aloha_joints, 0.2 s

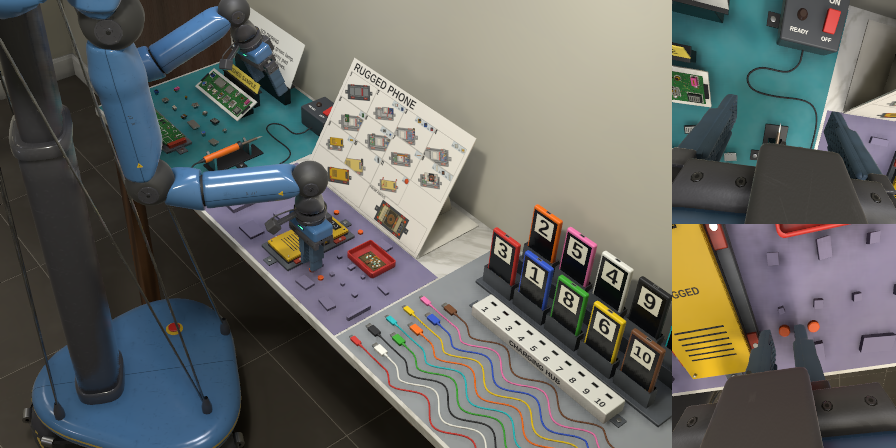R joints 6 -2 97 0 -94 -33, 419 -252 831, 0 0 -100, 45 -89 0, 22. L joints 9 -14 130 0 -96 18, 402 269 967, 34 6 -94, 45 -89 11, 94. Torso joints 768. Base. Camera 189 -1775 2235, 14 75 -65, 98 -18 0
[0.165, -0.244, 2.270, 0.000, -1.678, 0.321, 1.00, 0.107, -0.043, 1.687, 0.002, -1.644, -0.569, 0.24, 0.768, 0.000, 0.000, 0.000]

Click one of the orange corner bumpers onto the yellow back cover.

[0.165, -0.244, 2.270, 0.000, -1.678, 0.321, 1.00, 0.105, -0.043, 1.675, -0.001, -1.632, -0.567, 0.24, 0.768, 0.000, 0.000, 0.000]
